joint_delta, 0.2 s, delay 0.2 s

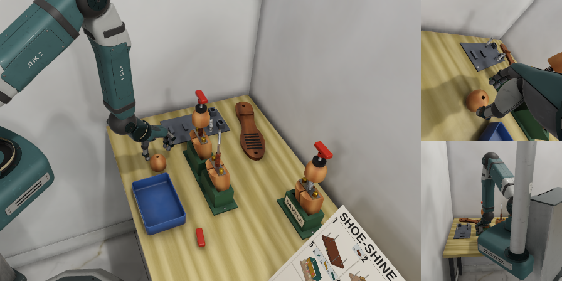R joints 19 53 127 -38 0, 481 -126 835, 0 0 -100, 95 -32 0, 62, tips 15 8 125, 22 85 125, 4 85 125. Torso joints 743. Base. Camera -188 -633 1687, 65 31 -69, 46 -89 4

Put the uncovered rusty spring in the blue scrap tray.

R545453532491471475t500513500i500487500m500487500
